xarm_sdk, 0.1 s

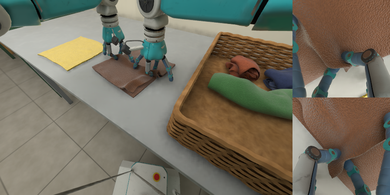R 479 36 20, 1 -1 -100, 95 -33 1, 5, tips 0 -9 120, 79 0 120, 0 9 119, -75 0 122. L 568 206 20, -1 1 -100, -95 32 1, 4, tips 0 9 120, 80 0 120, 0 -8 119, -76 0 122. Base. Head 9 52. Camera 151 11 280, 61 9 -78, 15 -99 0
right.set_servo_cartesian([478.5, 36.4, 20.4, 179.5, 0.4, 71.0])
right.set_gripper_position(33)
right.move_thumb(0.0, -9.5, 120.0)
right.move_index(79.3, 0.0, 120.2)
right.move_middle(0.0, 8.8, 119.0)
right.move_ring(-75.4, 0.0, 122.0)
left.set_servo_cartesian([567.6, 206.1, 20.0, 179.2, 0.4, -108.6])
left.set_gripper_position(25)
left.move_thumb(0.0, 9.2, 120.0)
left.move_index(80.2, 0.0, 119.6)
left.move_middle(0.0, -7.8, 119.2)
left.move_ring(-75.6, 0.0, 122.0)
base.move(0.0, 0.0, 0.0)
head.move(8.6, 51.6)

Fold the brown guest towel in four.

right.set_servo_cartesian([478.4, 36.5, 31.6, 179.5, 0.5, 71.0])
right.set_gripper_position(0)
right.move_thumb(0.0, 8.1, 107.6)
right.move_index(76.8, 0.0, 121.5)
right.move_middle(0.0, -15.6, 100.4)
right.move_ring(-75.3, 0.0, 121.7)
left.set_servo_cartesian([568.3, 207.1, 31.2, 179.2, 0.6, -108.6])
left.set_gripper_position(0)
left.move_thumb(0.0, -7.9, 108.0)
left.move_index(75.7, 0.0, 121.6)
left.move_middle(0.0, 17.0, 99.9)
left.move_ring(-76.1, 0.0, 121.8)
head.move(8.5, 51.6)
